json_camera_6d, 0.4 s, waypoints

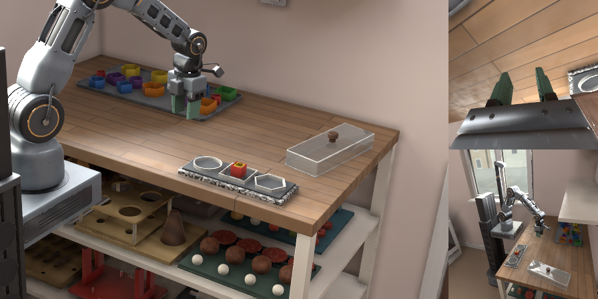R -102 -103 1968, -6 91 42, 73 33 -60, 44. Base. Camera 827, 7 -90 -42
{"arm": {"position": [-0.102, -0.103, 1.968], "rotation": [0.678, -0.265, 0.685, 0.732, 0.326, -0.598], "gripper": 0.044}, "base": [0.000, 0.000, 0.000]}

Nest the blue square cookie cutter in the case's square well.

{"arm": {"position": [-0.180, -0.160, 2.078], "rotation": [0.772, -0.218, 0.597, 0.633, 0.361, -0.685], "gripper": 0.044}, "base": [0.000, 0.000, 0.000]}
